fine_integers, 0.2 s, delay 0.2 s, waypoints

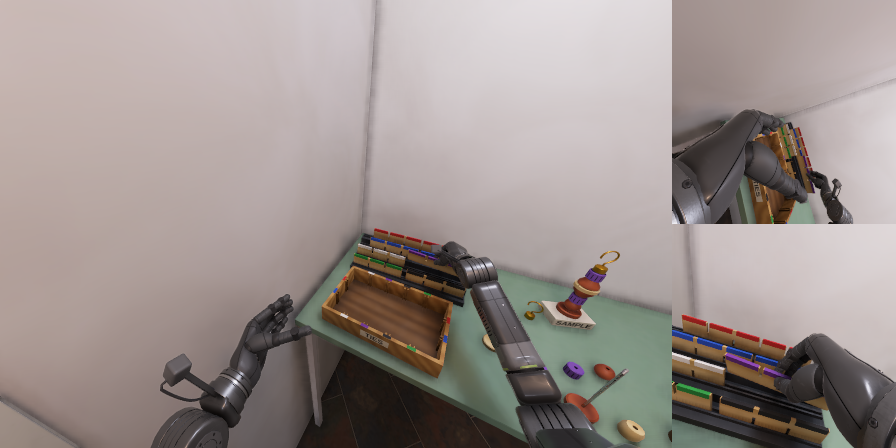R 542 -561 989, 56 0 -83, 57 -72 39, 0, tips 15 38 124, 23 52 125, 4 51 124, -10 41 56, -22 41 51. L 392 -47 1099, 24 -96 13, -94 -20 27, 96, tips 15 12 123, 21 -106 124, 4 -106 125, -13 -107 122, -28 -104 102. Base. Camera 77 -31 1488, 82 -28 -50, -32 -95 0
54210,-56065,98914,26089,10416,7982,0,1530,3783,12384,2281,5199,12505,423,5127,12383,-964,4139,5623,-2176,4121,5091,39183,-4740,109855,13571,-7889,12479,9600,1505,1198,12309,2111,-10566,12423,395,-10620,12530,-1256,-10690,12154,-2815,-10437,10222,0,0,0

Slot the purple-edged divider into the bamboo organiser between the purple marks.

53322,-50159,99154,25493,16767,7376,0,1913,6520,11043,1989,3812,11937,475,4146,11786,-1066,4322,5546,-2142,4125,5071,39105,-4744,109873,13628,-7953,12489,9600,1503,1195,12310,2112,-10562,12425,395,-10616,12531,-1257,-10692,12153,-2816,-10435,10223,3,25,13
